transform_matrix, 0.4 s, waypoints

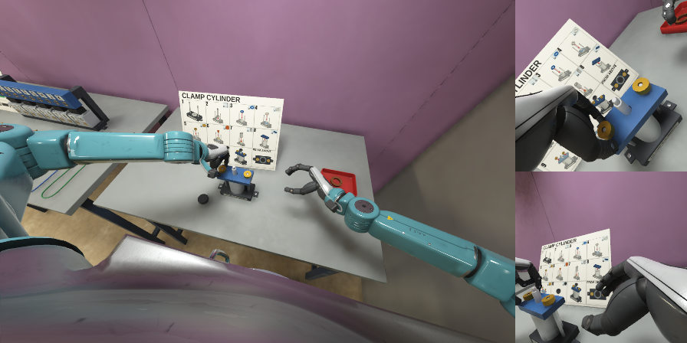R 426 -7 154, 2 86 -50, 98 9 19, 46, tips 15 17 125, 21 77 125, 4 77 125. L 425 232 141, -1 0 -100, -98 20 1, 19, tips 15 -23 124, 15 -71 125, 6 -43 74. Base. Head 14 54. Camera 102 18 634, 57 14 -81, 25 -97 0
right matrix: -0.216 0.976 0.017 0.426 0.493 0.094 0.865 -0.007 0.843 0.195 -0.502 0.154; gripper: 0.046; thumb: 0.015 0.017 0.125; index: 0.021 0.077 0.125; middle: 0.004 0.077 0.125
left matrix: -0.199 -0.980 -0.013 0.425 -0.980 0.199 0.002 0.232 0.001 0.013 -1.000 0.141; gripper: 0.019; thumb: 0.015 -0.023 0.124; index: 0.015 -0.071 0.125; middle: 0.006 -0.043 0.074
base: 0.000 0.000 0.000
head: 0.249 0.948

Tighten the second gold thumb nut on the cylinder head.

right matrix: -0.215 0.976 0.017 0.426 0.492 0.094 0.865 -0.008 0.843 0.194 -0.501 0.154; thumb: 0.015 0.016 0.125
left matrix: 0.411 -0.912 0.001 0.426 -0.912 -0.411 0.001 0.232 -0.001 -0.001 -1.000 0.142; thumb: 0.016 -0.023 0.124; index: 0.015 -0.070 0.125
